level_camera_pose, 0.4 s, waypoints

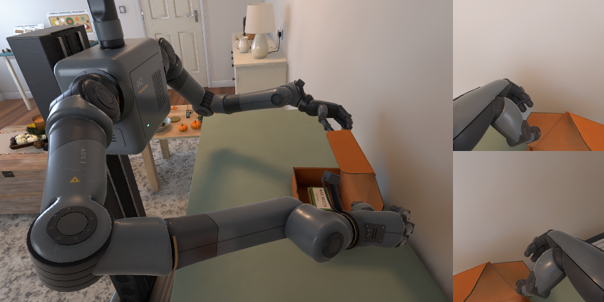R 293 432 423, 37 46 81, 91 1 -42, 47, tips 17 14 124, 26 78 124, 6 79 125, -15 79 121. L 341 434 790, 17 45 -87, -98 1 -19, 39, tips 17 -19 124, 26 -74 125, 6 -75 124, -15 -75 121. Base. Camera 1406, -3 53 85, 100 6 0
R573608356537546581591501458047t500500500i500500500m500500500r500500500 L585608447517545413402501481039t500500500i500500500m500500500r500500500 B500500500

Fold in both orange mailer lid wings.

L586609448517545413402501481039t500501500
